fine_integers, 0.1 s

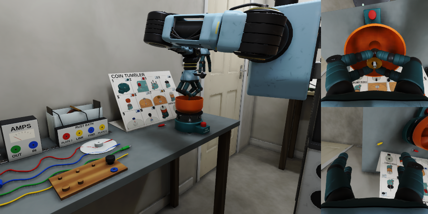R 459 -297 273, 0 0 -100, 0 100 0, 112, tips 19 -66 131, 19 66 131, -19 66 131, -19 -66 131. L 405 -61 152, 0 0 -100, 27 96 0, 4, tips 19 10 108, 19 -10 108, -19 -10 108, -19 9 107. Base. Camera -31 717 321, 60 -77 -23, -79 -62 -1
45884,-29719,27278,0,-31396,-17,11170,1858,-6587,13115,1857,6571,13121,-1857,6570,13121,-1857,-6570,13121,40499,-6121,15187,-4353,-31096,-7,398,1857,1014,10755,1857,-1005,10816,-1857,-1005,10833,-1857,939,10721,0,0,0

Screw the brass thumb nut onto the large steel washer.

45882,-29692,27284,-1,-31395,5,11170,1858,-6583,13116,1857,6567,13123,-1857,6567,13123,-1857,-6567,13123,40520,-6023,13429,-4358,-31115,4,0,1857,880,10649,1857,-693,10595,-1857,-805,10633,-1857,722,10589,5,6,-5
